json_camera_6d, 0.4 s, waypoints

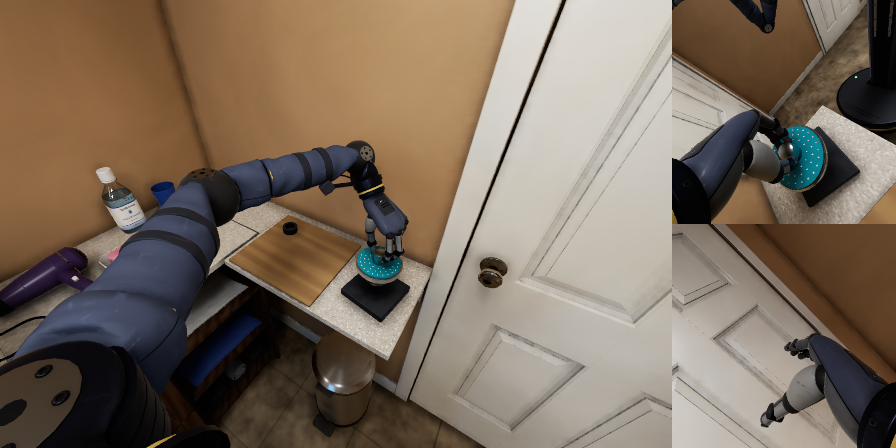R 588 43 146, 35 -59 73, 92 7 -38, 96, tips 15 -12 123, 21 106 124, 4 106 125, -13 107 122, -28 104 102. L 103 67 650, 1 79 62, -63 -48 62, 18, tips 19 -31 124, 24 -65 125, 5 -63 124, -10 -43 56, -22 -41 51. Base. Head 33 38. Camera 597, 0 -79 -61
{"right": {"position": [0.588, 0.043, 0.146], "rotation": [-0.171, -0.806, -0.567, 0.921, 0.072, -0.382], "gripper": 0.096, "thumb": [0.015, -0.012, 0.123], "index": [0.021, 0.106, 0.124], "middle": [0.004, 0.106, 0.125], "ring": [-0.013, 0.107, 0.122], "little": [-0.028, 0.104, 0.102]}, "left": {"position": [0.103, 0.067, 0.650], "rotation": [-0.779, 0.391, -0.491, -0.628, -0.475, 0.617], "gripper": 0.018, "thumb": [0.019, -0.031, 0.124], "index": [0.024, -0.065, 0.125], "middle": [0.005, -0.063, 0.124], "ring": [-0.010, -0.043, 0.056], "little": [-0.022, -0.041, 0.051]}, "base": [0.000, 0.000, 0.000], "head": [0.578, 0.659]}

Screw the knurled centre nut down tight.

{"right": {"position": [0.589, 0.044, 0.145], "rotation": [-0.171, -0.805, -0.568, 0.922, 0.073, -0.381], "gripper": 0.096, "thumb": [0.015, -0.012, 0.123], "index": [0.021, 0.106, 0.124], "middle": [0.004, 0.106, 0.125], "ring": [-0.013, 0.107, 0.122], "little": [-0.028, 0.104, 0.102]}, "left": {"position": [0.104, 0.067, 0.646], "rotation": [-0.967, 0.156, -0.201, -0.254, -0.593, 0.764], "gripper": 0.003, "thumb": [0.013, -0.058, 0.112], "index": [0.021, -0.053, 0.121], "middle": [0.006, -0.053, 0.120], "ring": [-0.010, -0.043, 0.055], "little": [-0.021, -0.041, 0.051]}, "base": [0.000, 0.000, 0.000], "head": [0.578, 0.659]}
